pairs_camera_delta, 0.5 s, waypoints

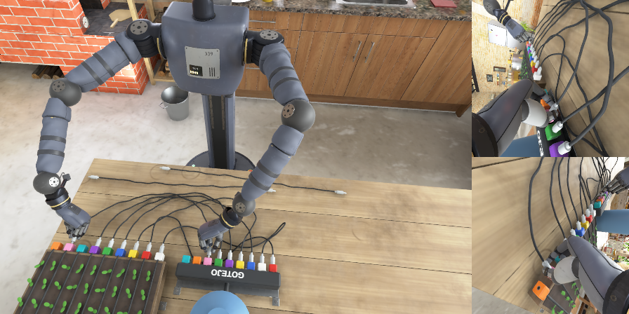R -563 276 974, -34 89 32, 93 27 23, 1, tips 16 35 124, 17 58 126, 6 45 64, -10 43 57, -22 42 52. L -90 315 946, -6 93 35, 99 9 -5, 1, tips 15 -35 125, 16 -58 126, 7 -44 63, -10 -42 57, -22 -42 52. Base. Camera 990, 1 -61 -79

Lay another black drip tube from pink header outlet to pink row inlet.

R: position x=-1 y=+11 z=-8 grip=-1 thumb thumb_x=+2 thumb_y=+26 thumb_z=-12 index index_x=+4 index_y=-29 index_z=-14 middle middle_x=+0 middle_y=+0 middle_z=-1 ring ring_x=+0 ring_y=+0 ring_z=+0 little little_x=+0 little_y=+0 little_z=+0 | L: position x=+0 y=+11 z=-8 rotation rx=+0.0 ry=+0.0 rz=+0.0 grip=-1 thumb thumb_x=+1 thumb_y=-28 thumb_z=-12 index index_x=+5 index_y=+27 index_z=-13 middle middle_x=+0 middle_y=-1 middle_z=+0 ring ring_x=+0 ring_y=+0 ring_z=+0 little little_x=+0 little_y=+0 little_z=+0
